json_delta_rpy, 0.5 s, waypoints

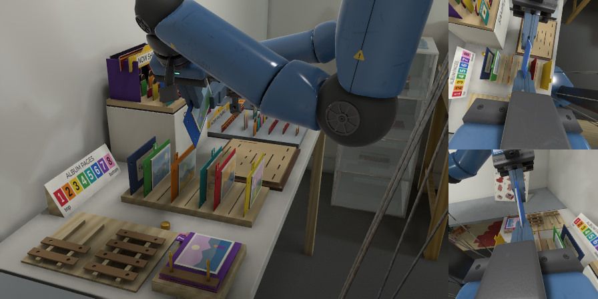R 487 11 214, -28 95 -15, 96 28 3, 4. L 461 96 244, 18 -57 -80, -96 -28 -2, 4. Base. Camera -43 731 509, 51 -75 -42, -82 -57 0

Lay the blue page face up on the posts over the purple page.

{"right": {"position": {"x": 0.4, "y": 0.1, "z": -0.2}, "rotation": {"roll": -0.1, "pitch": 0.0, "yaw": 0.0}, "grip": 0.00}, "left": {"position": {"x": -0.2, "y": 0.1, "z": -0.2}, "rotation": {"roll": -0.3, "pitch": -0.3, "yaw": 0.1}, "grip": 0.19}, "base": {"forward": -0.1, "left": 0.0, "turn_left": 0.0}}
